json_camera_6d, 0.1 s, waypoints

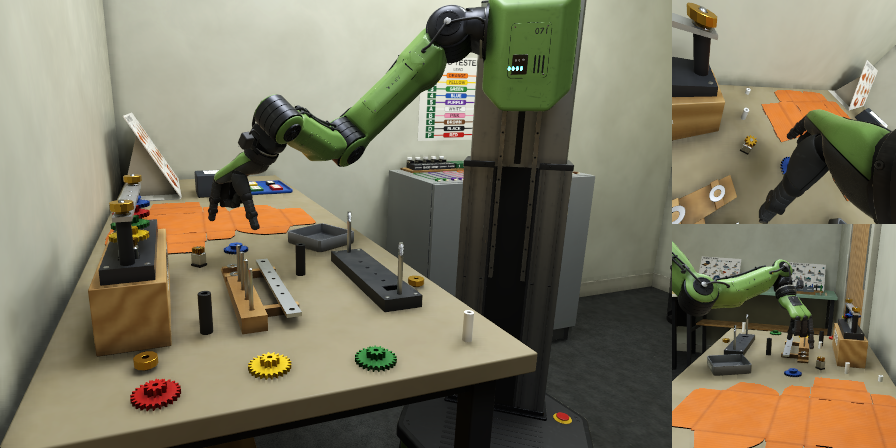R -202 -9 957, -3 98 20, -82 -14 55, 72, tips 15 -12 123, 15 106 124, 6 43 74, -10 40 66. Base. Camera 312, 0 -97 -24
{"arm": {"position": [-0.202, -0.009, 0.957], "rotation": [-0.565, 0.151, -0.811, -0.824, -0.143, 0.548], "gripper": 0.072, "thumb": [0.015, -0.012, 0.123], "index": [0.015, 0.106, 0.124], "middle": [0.006, 0.043, 0.074], "ring": [-0.010, 0.040, 0.066]}, "base": [0.000, 0.000, 0.000]}

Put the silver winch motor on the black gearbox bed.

{"arm": {"position": [-0.212, -0.003, 0.954], "rotation": [-0.560, 0.150, -0.815, -0.828, -0.136, 0.544], "gripper": 0.068, "thumb": [0.015, -0.008, 0.124], "index": [0.015, 0.102, 0.125], "middle": [0.006, 0.043, 0.074], "ring": [-0.010, 0.040, 0.066]}, "base": [0.000, 0.000, 0.000]}
